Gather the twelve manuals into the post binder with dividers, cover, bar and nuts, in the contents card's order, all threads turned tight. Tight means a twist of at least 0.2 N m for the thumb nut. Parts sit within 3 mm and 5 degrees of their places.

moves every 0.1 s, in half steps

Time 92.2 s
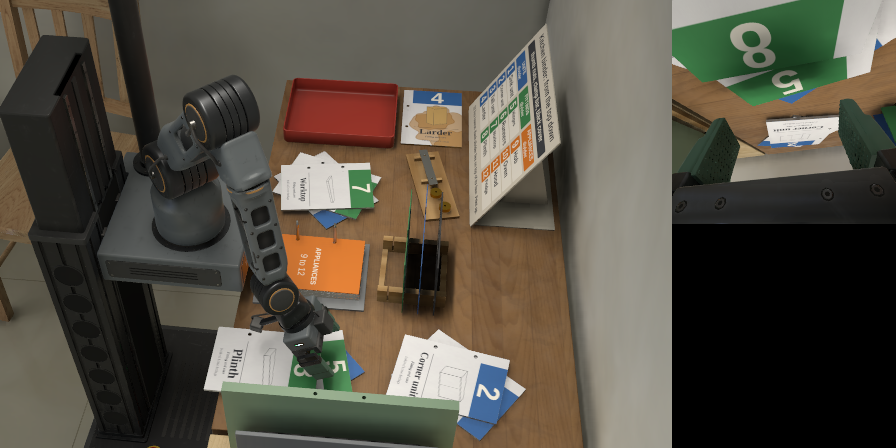C546 R494846502546588495510500600093e453723530

R503484499
hold
hold
hold
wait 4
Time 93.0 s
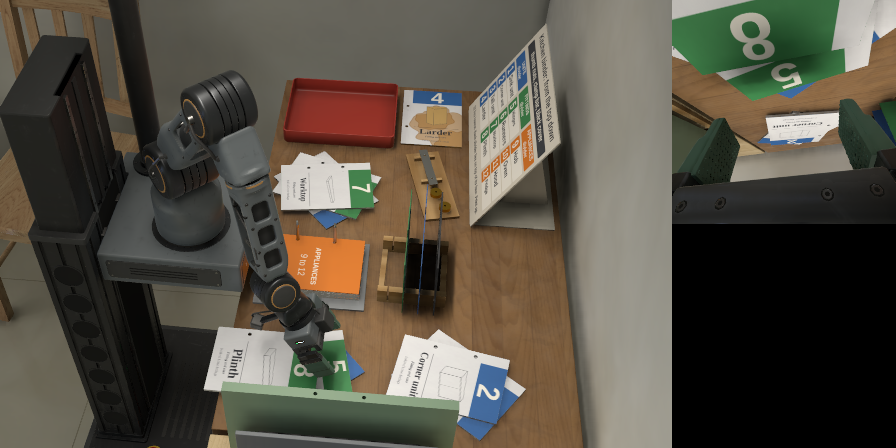C546 R495844502546588496510500600093e452722532

R501502503 B497500500
B489500500
B477500500
B465500500
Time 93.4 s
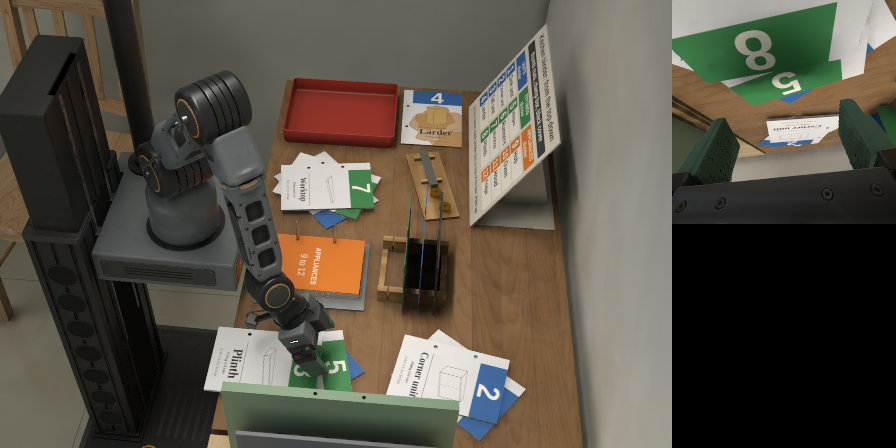C546 R490845503546589496510500600093e448722532

B454500500
R498498499 B446500500
B439500500
B436500500
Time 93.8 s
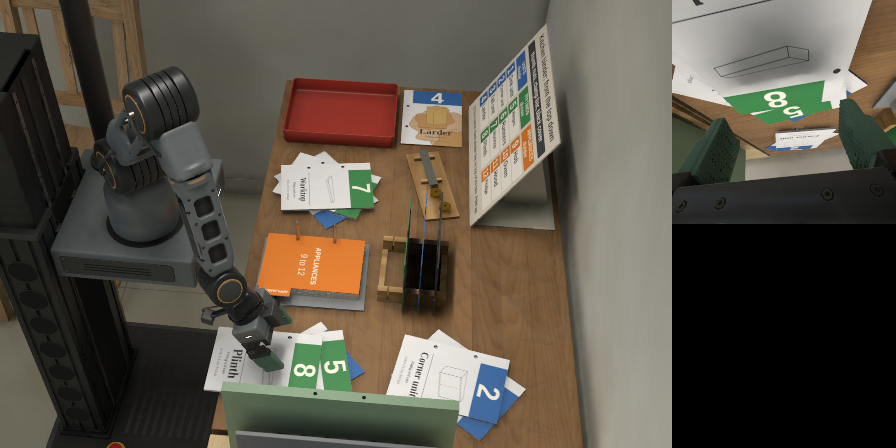C546 R468844505546588496510500600093e425722535

B434500500
B436500500
B441500500
B447500500
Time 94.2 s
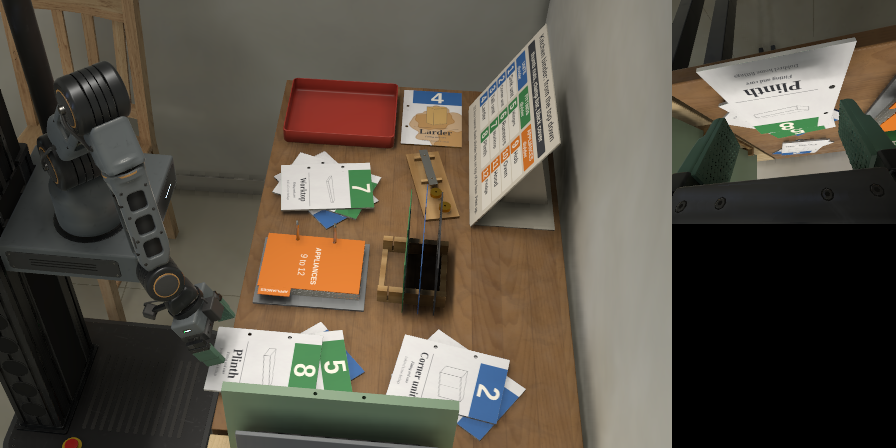C546 R441844508547588496510500600093e399722538

B454500500
B465500500
B477500501
hold
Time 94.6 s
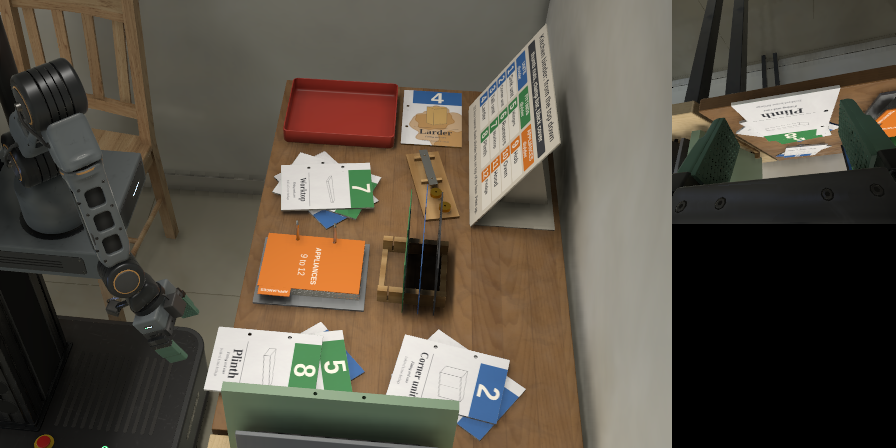C546 R426844510547588496509500600093e383722539

hold
hold
hold
hold
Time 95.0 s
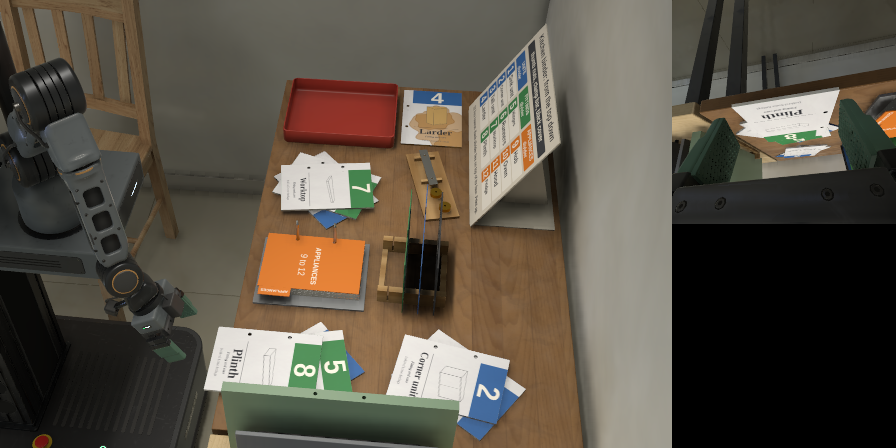C546 R426844510546588496509500600093e383722539

hold
R500500500495494504500
R501500498491488511494
R502502497483478520500
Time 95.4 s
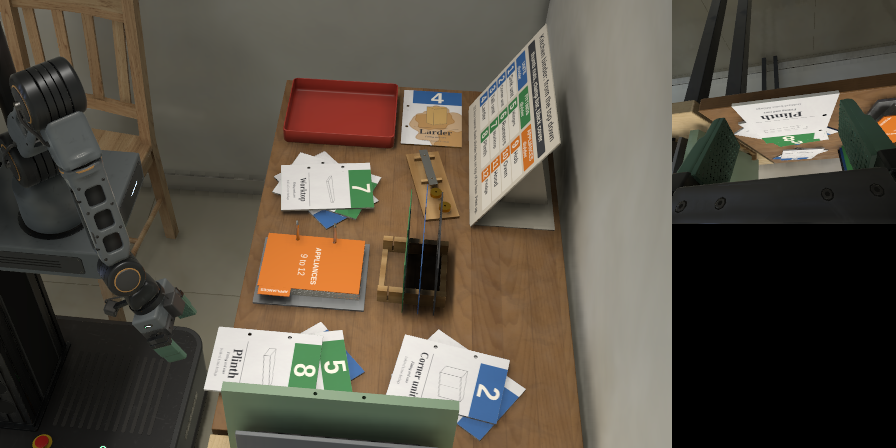C546 R426844510544590495505503600093e383722540

R500502496474468526486
R502502494464460529500
R503502492458456532490
R505502492454454530500
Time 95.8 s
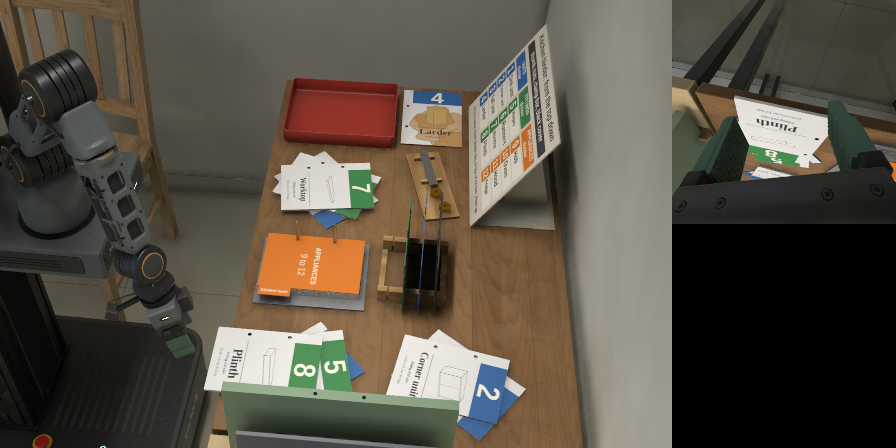C546 R426845509527594482475525593073e387721544

R507500490454452527500
R508500488451452521492
R512500489448450514500
R514500490449446510490
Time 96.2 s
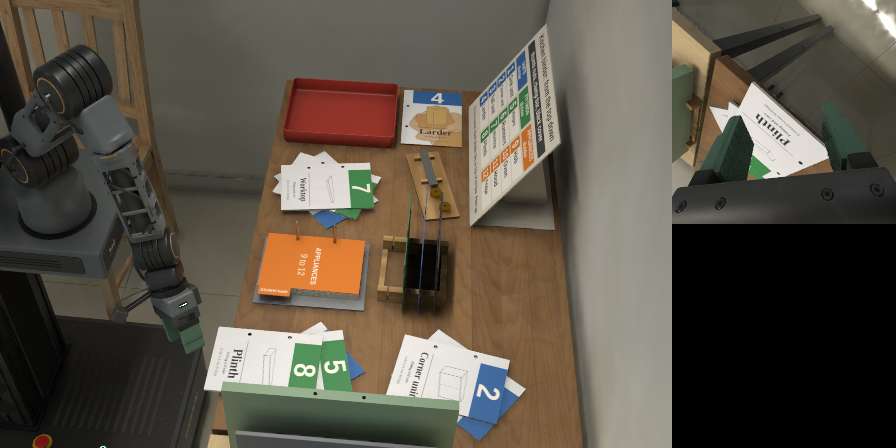C546 R428845506523587457440548564065e392723548

R514502490450444504500
R515506491455444488487
R517508496462442473500
R516510501477446459486
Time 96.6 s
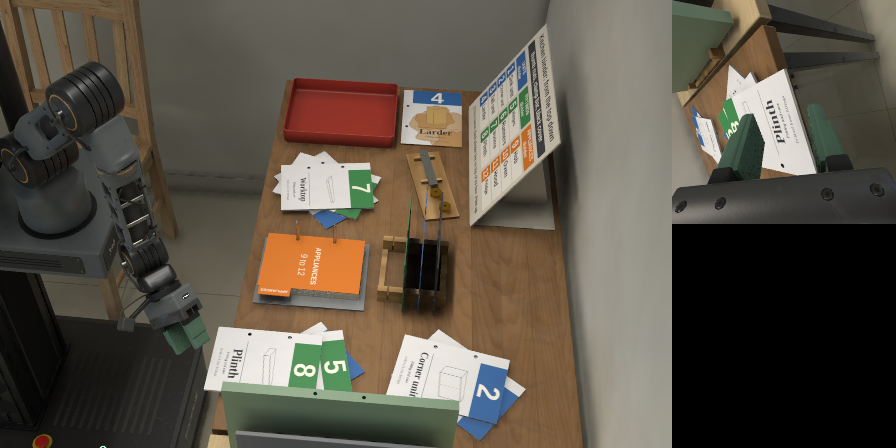C546 R432846505550567445427567516043e396729541

R514510504490452446500
R510508507501458439500
R507504507509462434500
R506502506512466437500
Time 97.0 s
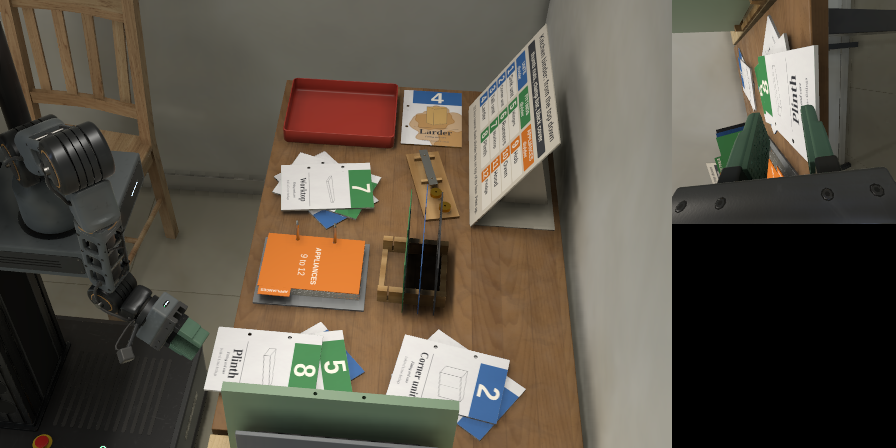C546 R434847507587536466460592496032e393744521

R503502502511470445500
R501502503508474458500
R499500502506480466500
R499502502504486476500
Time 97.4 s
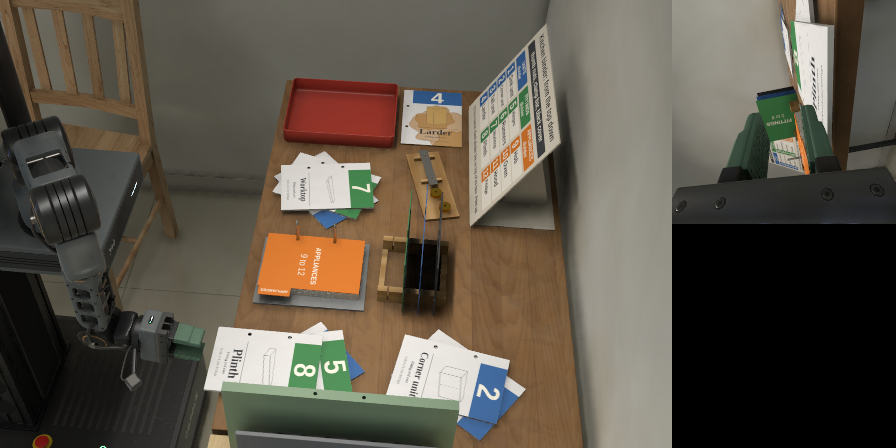C546 R435847508599507486493600499032e388759510

R500506500504490486500
R500508500
hold
R500502500498500499500
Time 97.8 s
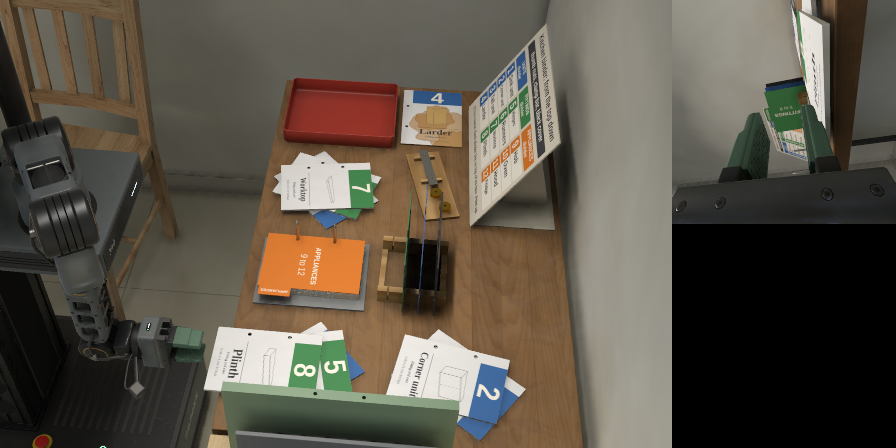C546 R435849508600501490499600500032e387764508

hold
R500500500500500500500
R500504500
R500514500
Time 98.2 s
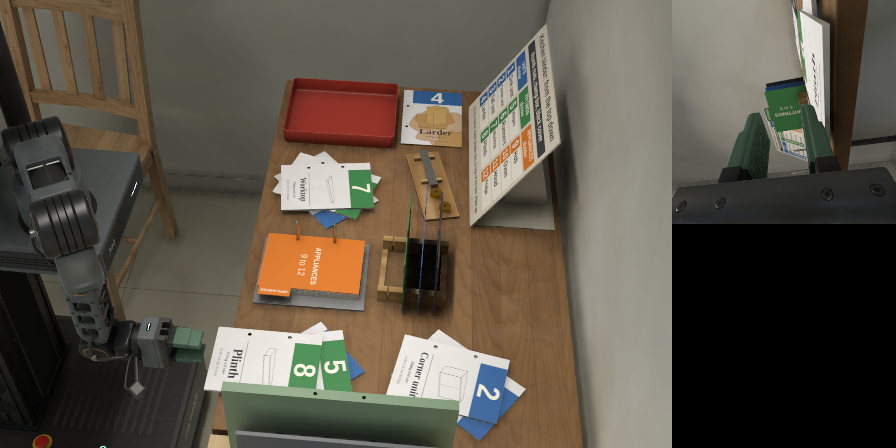C546 R435849508600500491500600500032e387764508

R500528500500502500500
R500542500
R510544499
R527530496
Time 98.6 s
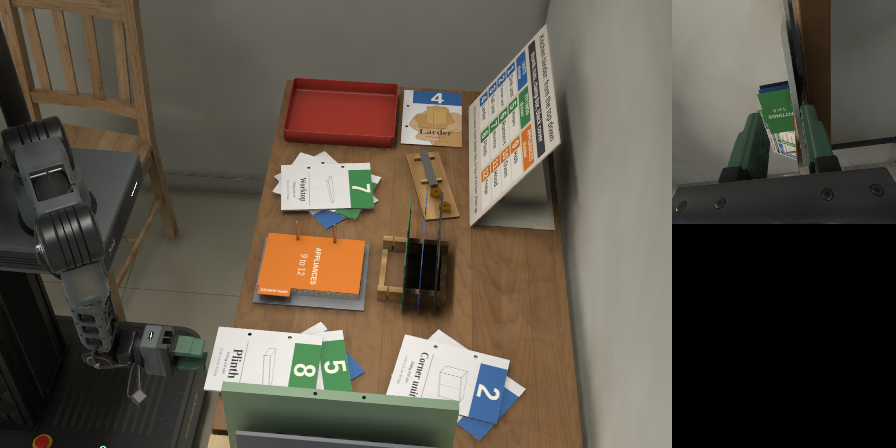C546 R435857508599500490500600500032e389772507

R534516496
R530506498
R519500500
R508498498
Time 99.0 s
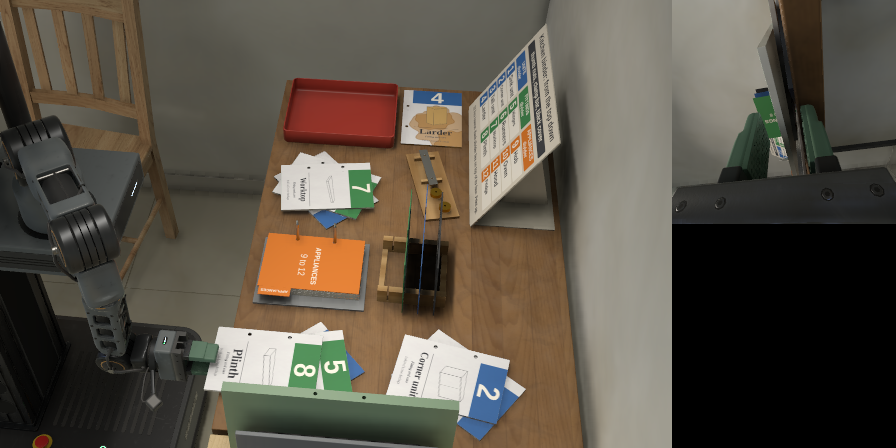C546 R441859507599500490500600500032e394774509

hold
hold
R500500500500500500468
hold
hold
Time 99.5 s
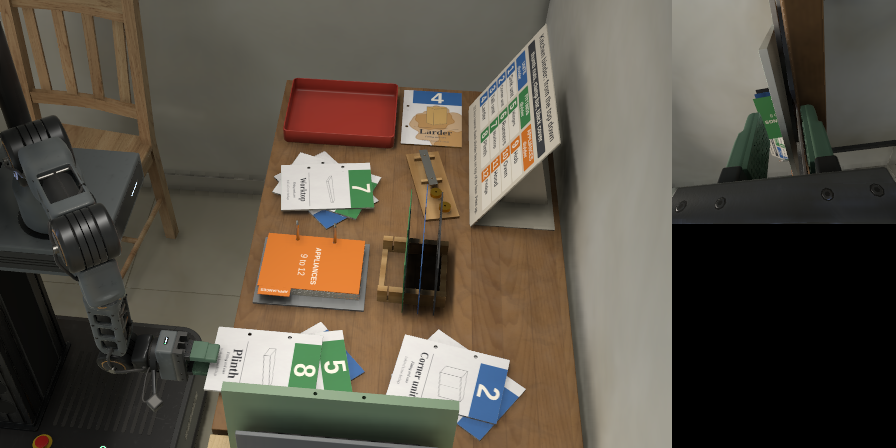C546 R442858507599500490500600500029e394774509

hold
hold
hold
hold
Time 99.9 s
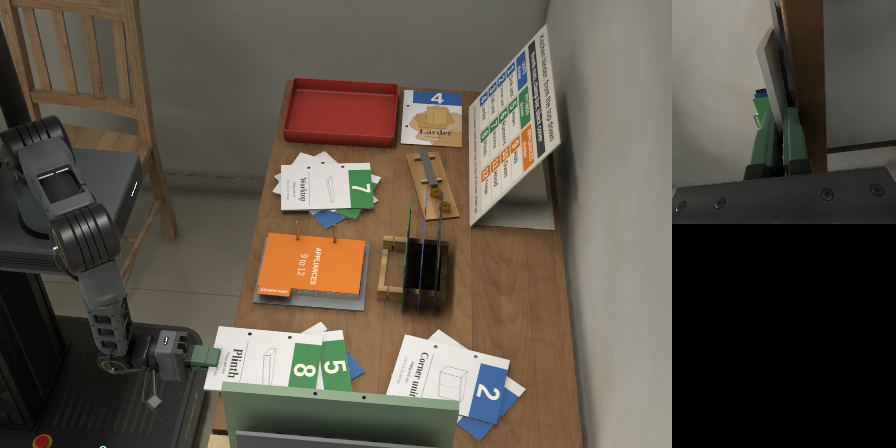C546 R442859507599500490500600500004e394774509

hold
R502494501
R502484501
R504462500
R510436499
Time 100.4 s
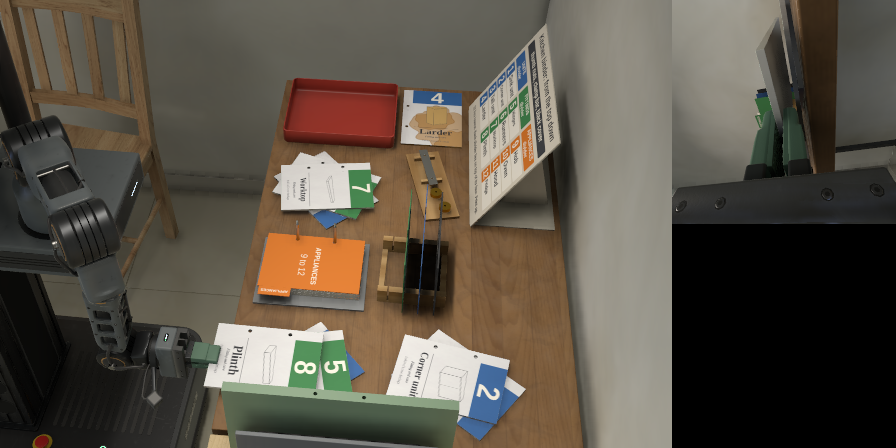C546 R442855507599501490499600500004e394770510

R518420512
R528412535
R534426562
R538454589
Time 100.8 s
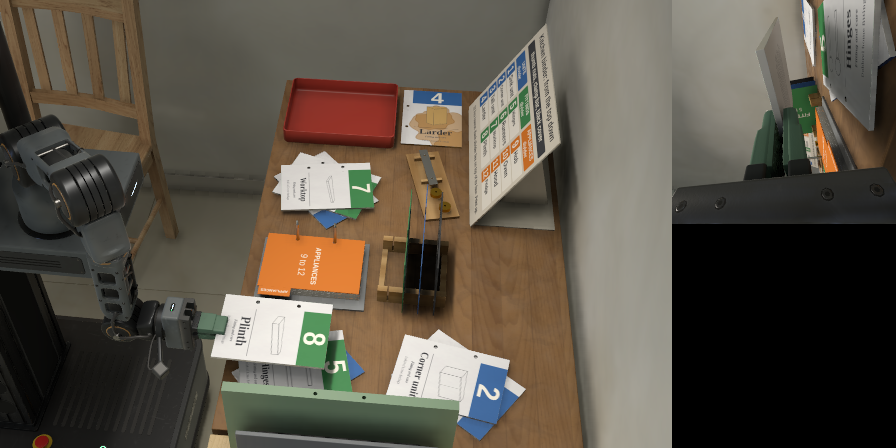C546 R447838514599501489499600500004e398753519

R536480602499498497500
R536492607
R537496609
R537498609
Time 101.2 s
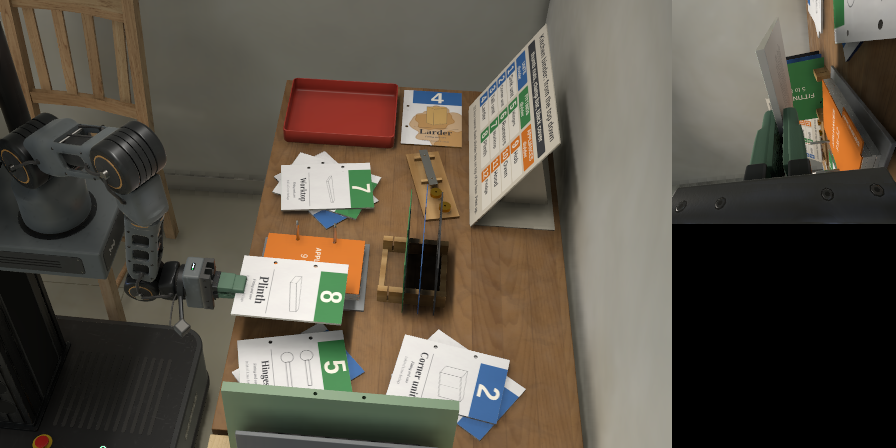C546 R455835536599500490500600500004e413751536

R535498608
R533498604
R529502592500498500500
R519508574
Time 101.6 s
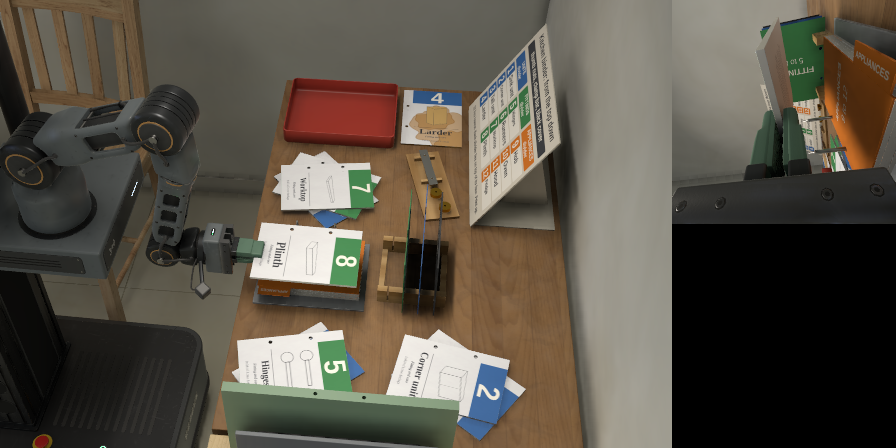C546 R462835558600500490500600500004e424751561

R510512554
R505512537
R501508520
R500504507
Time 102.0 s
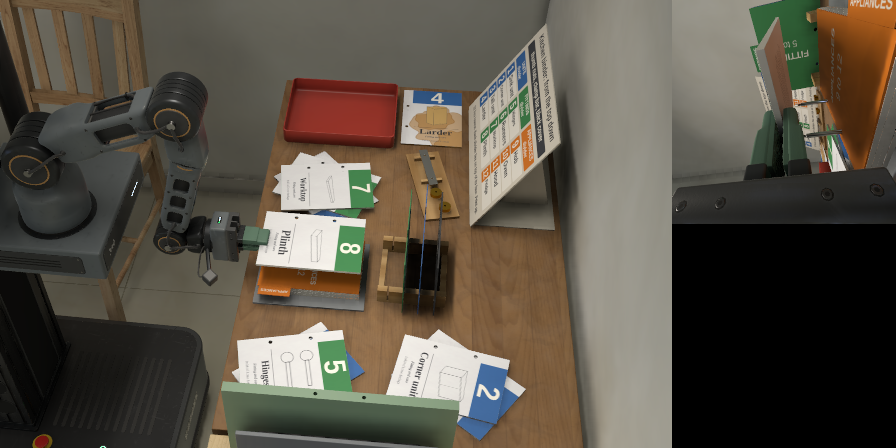C546 R464838567600500490500600500004e427754571

hold
hold
R502504501499500497500
R502512501498500496500
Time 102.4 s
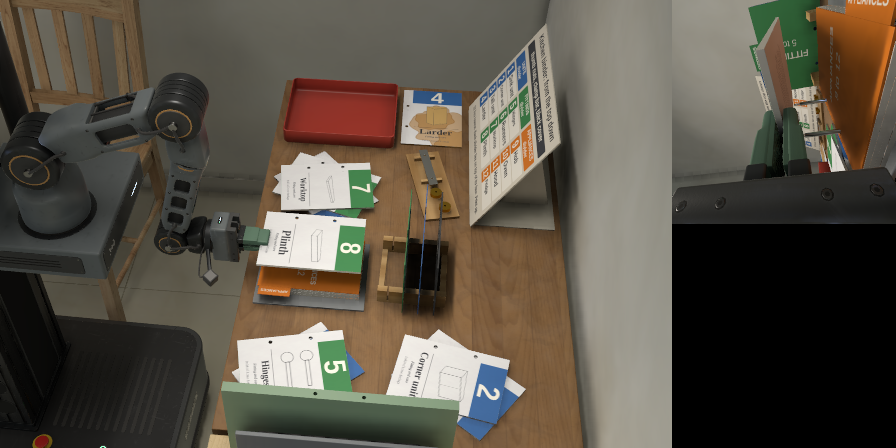C546 R464838567600500491500600500004e427754571

R502518501
R500520500
R500520500
R500518500
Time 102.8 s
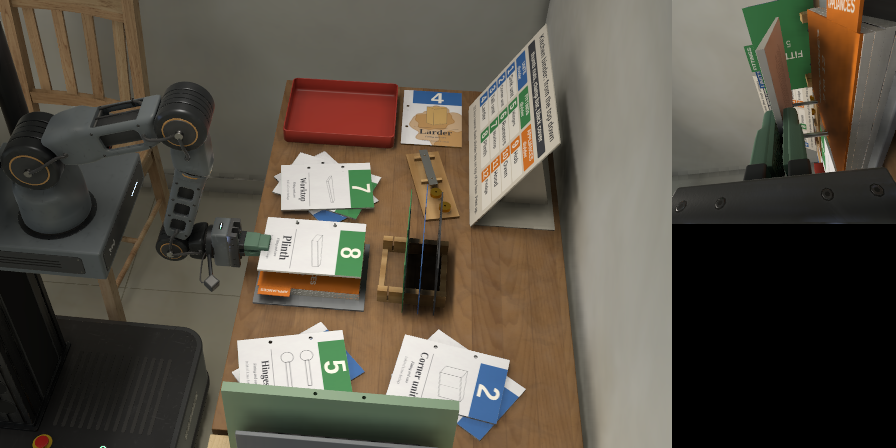C546 R464843567600499491501600499004e429759571

hold
R500502500
hold
hold
R500512500501500503500
